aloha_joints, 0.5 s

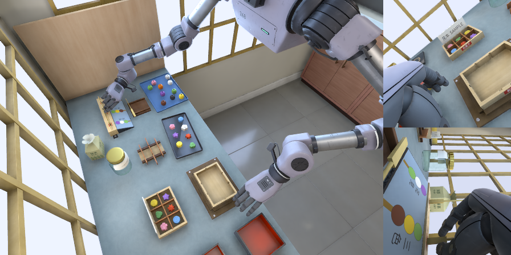R joints 26 18 52 102 -50 -148, 663 -284 865, 86 8 -50, 13 92 37, 2, tips 14 34 124, 21 56 126, 5 45 62, -12 43 56, -28 40 51. L joints -47 55 127 8 -40 49, 308 399 907, 0 0 -100, -100 0 0, 96, tips 15 12 123, 26 -105 124, 5 -106 125, -16 -106 122, -40 -102 103. Torso joints 540. Base. Camera 598 536 1654, -26 -53 -81, -88 47 -2
[-0.819, 0.958, 2.212, 0.134, -0.707, 0.853, 1.00, 0.015, 0.012, 0.123, 0.026, -0.105, 0.124, 0.005, -0.106, 0.125, -0.016, -0.106, 0.122, -0.040, -0.102, 0.103, 0.456, 0.320, 0.901, 1.787, -0.864, -2.580, 0.02, 0.014, 0.034, 0.124, 0.021, 0.056, 0.126, 0.005, 0.045, 0.062, -0.012, 0.043, 0.056, -0.028, 0.040, 0.051, 0.540, 0.000, 0.000, 0.000]

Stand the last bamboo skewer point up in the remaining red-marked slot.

[-0.817, 0.958, 2.211, 0.136, -0.707, 0.852, 1.00, 0.015, 0.012, 0.123, 0.026, -0.105, 0.124, 0.005, -0.106, 0.125, -0.016, -0.106, 0.122, -0.040, -0.102, 0.103, 0.209, 0.328, 1.324, 1.590, -0.679, -2.076, 0.09, 0.015, 0.029, 0.124, 0.022, 0.064, 0.126, 0.005, 0.043, 0.073, -0.012, 0.040, 0.064, -0.027, 0.038, 0.059, 0.540, 0.000, 0.000, 0.000]
